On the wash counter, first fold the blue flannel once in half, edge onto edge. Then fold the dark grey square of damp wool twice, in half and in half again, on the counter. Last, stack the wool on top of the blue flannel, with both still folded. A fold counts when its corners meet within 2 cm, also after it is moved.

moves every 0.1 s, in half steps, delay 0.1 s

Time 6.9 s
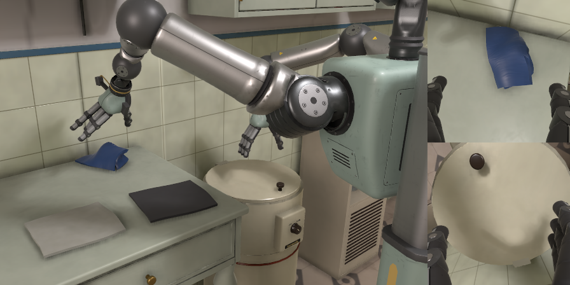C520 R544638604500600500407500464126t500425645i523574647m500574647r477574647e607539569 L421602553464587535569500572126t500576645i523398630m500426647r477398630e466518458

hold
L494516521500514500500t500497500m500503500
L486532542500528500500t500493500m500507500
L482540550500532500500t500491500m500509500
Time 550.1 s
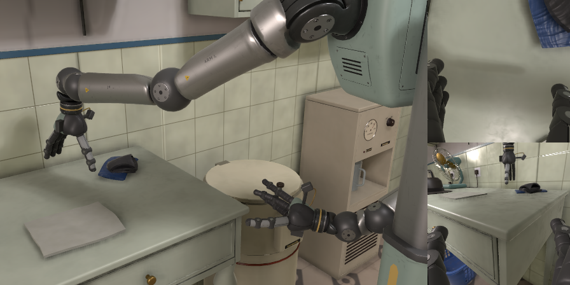C520 R528636493403488522523496597126t500424644i523602630m500574647r477603629e659596488 L395620537489599505591512461126t500578644i523426646m500426647r477426647e477557486

L500498479500464494500
L500500479499464496500
L500500476500464497500
L502502477500466497500
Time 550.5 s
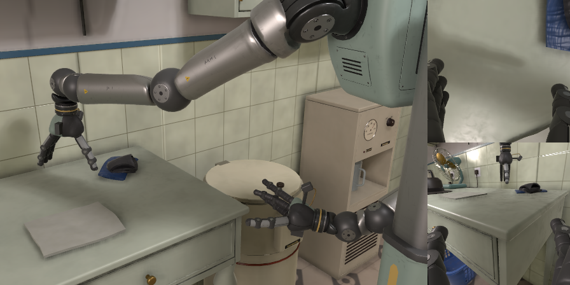C520 R528636493403488522523496597126t500424644i523602630m500574647r477603629e659596488 L395621532492600502599509488126t500578644i523426646m500426647r477426647e477557486

L502502477500466497500
L502504477500464497500
L504506478499464496500
L506506479499464496500
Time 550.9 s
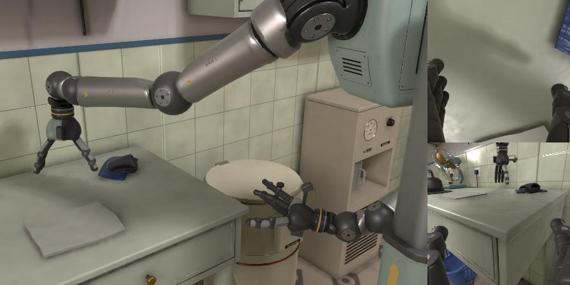C520 R528636493403488522523496597126t500424644i523602630m500574647r477603629e659596488 L395622528494600501599506511126t500578644i523426646m500426647r477426647e477558485

L504508478500464497500
L506510479502466496500
L507510478500466494500
L509512479499464496500
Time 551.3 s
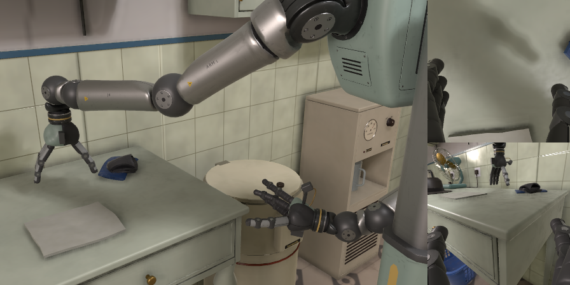C520 R528636493403488522523496597126t500424644i523602630m500574647r477603629e659596488 L395624524498600500593502537126t500578644i523426646m500426647r477426647e478559484

L507512481500468497500
L506506489499480498500
L505498496
hold
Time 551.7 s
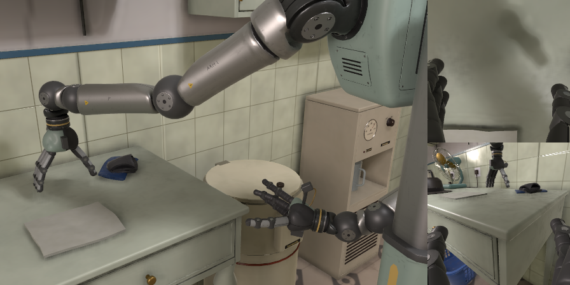C520 R528636493403488522523496597126t500424644i523602630m500574647r477603629e659596488 L396627521500600499584500554126t500578644i523426646m500426647r477426647e478560484

L503496497501500502500
hold
L504498499
hold
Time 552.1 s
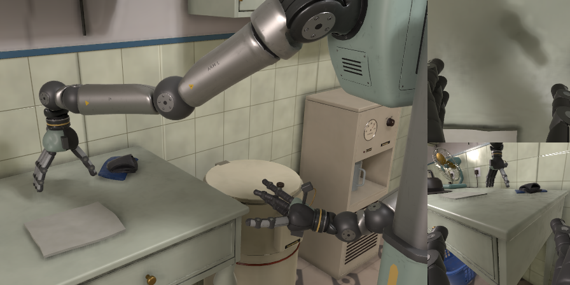C520 R528636493403488522523496597126t500424644i523602630m500574647r477603629e659596488 L396627520500600500584500555126t500578644i523426646m500426647r477426647e479561483

hold
L502498506501506502500
L502500511502512506500
L500500513504514507500
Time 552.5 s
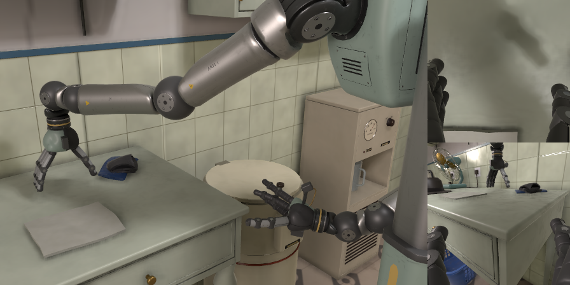C520 R528636493403488522523496597126t500424644i523602630m500574647r477603629e659596488 L396627521499600500585501552126t500578644i523426646m500426647r477426647e479561484

L500500513504514507500
L502500511504514507500
L503502513504514507500
L502502514504512507500
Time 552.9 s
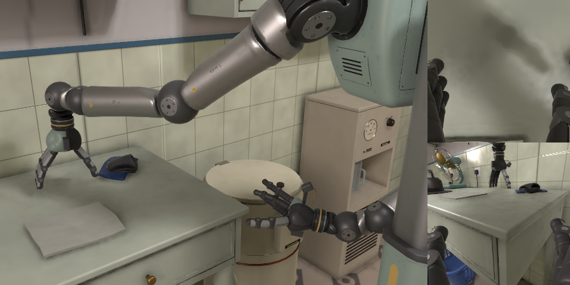C520 R528636493403488522523496597126t500424644i523602630m500574647r477603629e659596488 L395628525493600504591505542126t500578644i523426646m500426647r477426647e481564483

L500502513504512507500
L502500511504514507500
L502500511502514506500
L502500514502512506500
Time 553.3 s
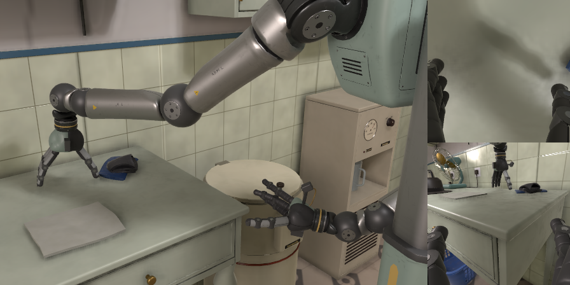C520 R528636493403488522523496597126t500424644i523602630m500574647r477603629e659596488 L395629528489599507594508533126t500578644i523426646m500426647r477426647e482565483

L502500514504510505500
L503502513503510503500
L502500511503508503500e492492499
L500500513503508503500
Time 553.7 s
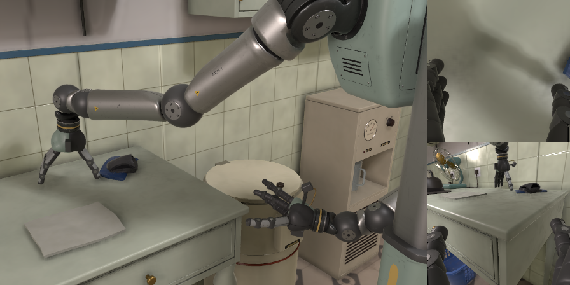C520 R528636493403488522523496597126t500424644i523602630m500574647r477603629e659596488 L395630532486599510596511526126t500578644i523426646m500426647r477426647e482565484

L502500511503508503500
hold
L503496500
hold
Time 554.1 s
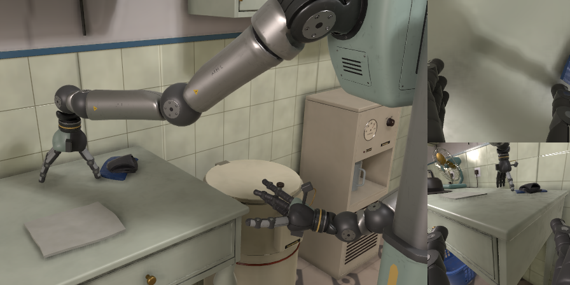C520 R528636493403488522523496597126t500424644i523602630m500574647r477603629e659596488 L395630534485598511597512522126t500578644i523426646m500426647r477426647e482565484

hold
L503498500
L501498502
L503496503
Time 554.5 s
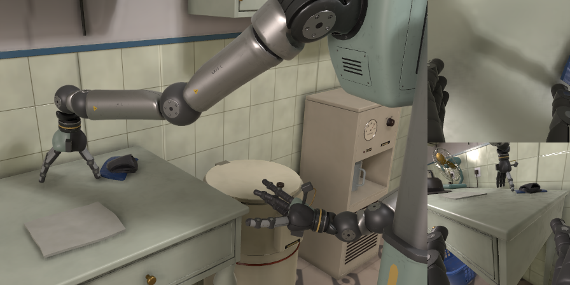C520 R528636493403488522523496597126t500424644i523602630m500574647r477603629e659596488 L395630534486598511597512522126t500578644i523426646m500426647r477426647e482564484

L503496503
L503496503
L503496503
L503496503
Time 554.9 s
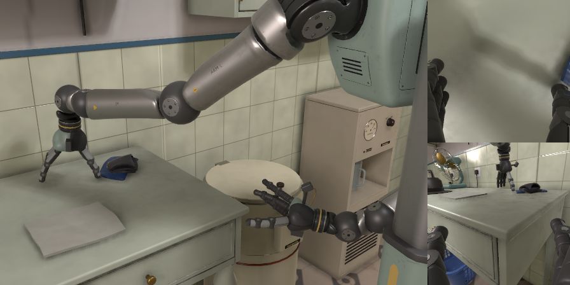C520 R528636493403488522523496597126t500424644i523602630m500574647r477603629e659596488 L394630535485598511597512522126t500578644i523426646m500426647r477426647e482564484

L503498503
hold
L504496502
L503496503
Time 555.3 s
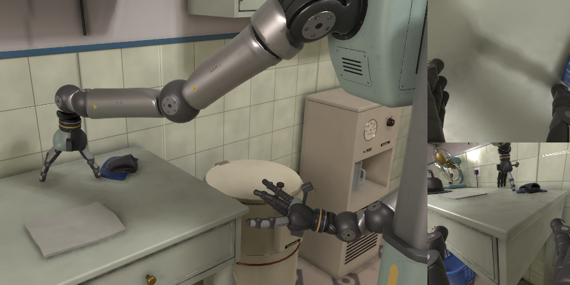C520 R528636493403488522523496597126t500424644i523602630m500574647r477603629e659596488 L394630535485598511597512522126t500578644i523426646m500426647r477426647e481563485

L503498503
L504498502
L504498502
L504498502
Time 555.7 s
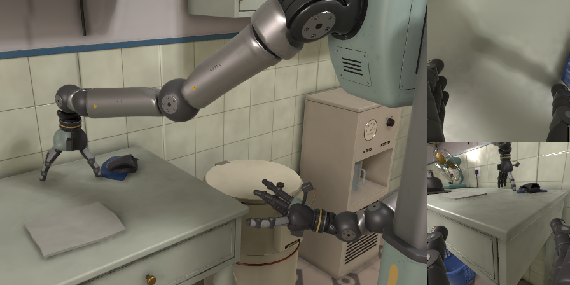C520 R528636493403488522523496597126t500424644i523602630m500574647r477603629e659596488 L395630536485598511597512522126t500578644i523426646m500426647r477426647e481563486

L503498503
L504498505
hold
hold
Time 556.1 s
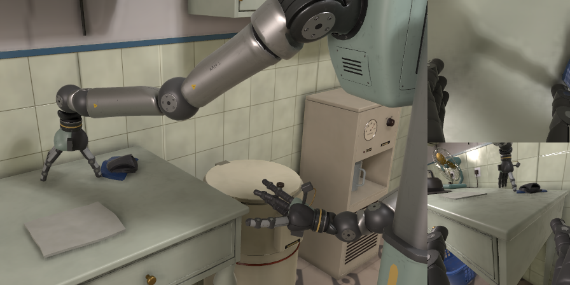C520 R528636493403488522523496597126t500424644i523602630m500574647r477603629e659596488 L395631537486598511597512522126t500578644i523426646m500426647r477426647e481562486

hold
L503498495
L502498490
L504496489
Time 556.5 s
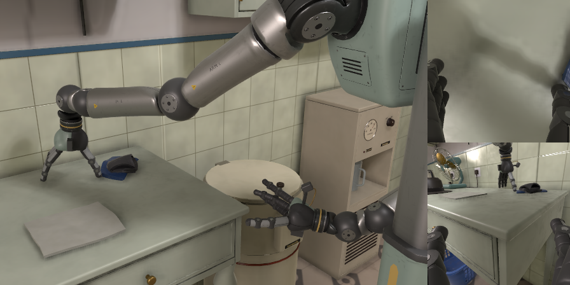C520 R528636493403488522523496597126t500424644i523602630m500574647r477603629e659596488 L394631536485598511597512522126t500578644i523426646m500426647r477426647e481562486

L502496487
L502498487
L501496489
L502494490
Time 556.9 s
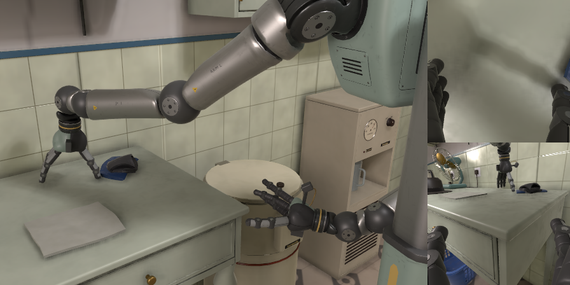C520 R528636493403488522523496597126t500424644i523602630m500574647r477603629e659596488 L394631534485598511597512522126t500578644i523426646m500426647r477426647e481564485

L504494489
L504494489
L502492487
L502492490
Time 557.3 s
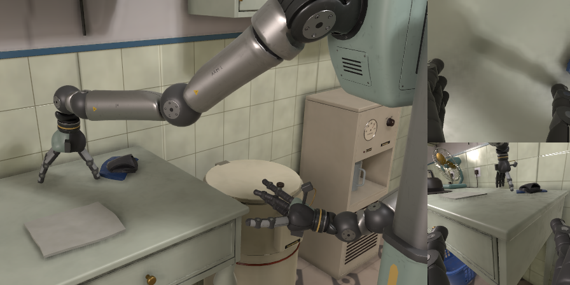C520 R528636493403488522523496597126t500424644i523602630m500574647r477603629e659596488 L394630532485598511597512522126t500578644i523426646m500426647r477426647e482565483

L502492490
hold
hold
hold
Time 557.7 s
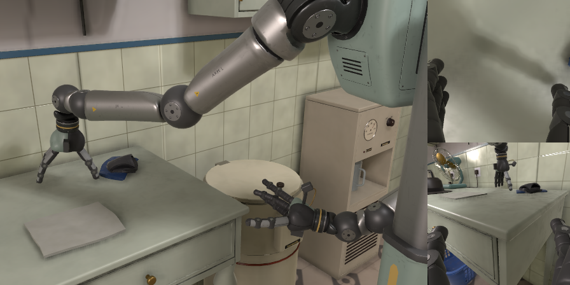C520 R528636493403488522523496597126t500424644i523602630m500574647r477603629e659596488 L394629531485598511597512522126t500578644i523426646m500426647r477426647e482566483

hold
Le506502513
Le511502519
Le510500523
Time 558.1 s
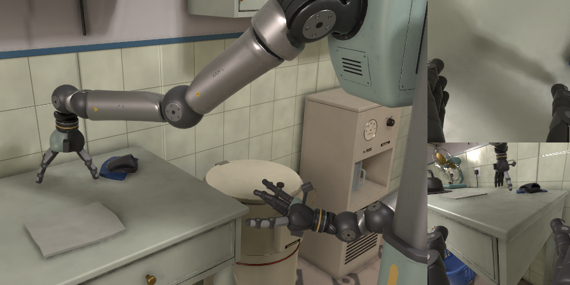C520 R528636492403488522523496597126t500424644i523602630m500574647r477603629e659596488 L394629531486598511597512522126t500578644i523426646m500426647r477426647e484566485

L503496500e506494522
Le503490524
Le501484526
Le497480527
